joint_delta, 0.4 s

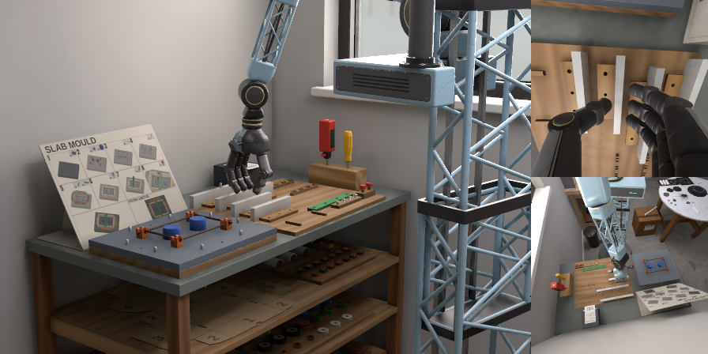R joints 6 64 17 106 -59 17 46, 668 83 952, 5 2 -100, 98 21 5, 25, tips 0 -25 176, 30 24 178, 0 23 178, -30 23 178. Torso joints 831. Base. Camera -1215 1608 1543, 75 -63 -23, -64 -76 -1

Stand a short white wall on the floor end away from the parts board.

R497503496498498496502501t500499500i500500500m500500500r500500500 B500500500
